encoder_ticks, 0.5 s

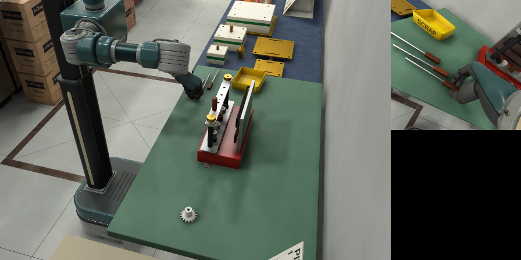R joints 94 4 -121 122 -140 80 -44, 382 121 14, 1 14 -99, 100 0 1, 13, tips 16 30 124, 24 60 125, 6 57 124, -10 43 56, -22 41 51. Torso joints 643. Base. Camera 733 -1131 918, -20 74 -65, 96 27 1
3118,2095,677,3440,458,2958,1542,13,16,30,124,24,60,125,6,57,124,-10,43,56,-22,41,51,643,0,0,2048

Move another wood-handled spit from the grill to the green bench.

3216,2099,734,3463,620,3006,1450,30,15,24,124,24,67,125,7,69,126,-10,41,63,-21,39,56,643,0,0,2048
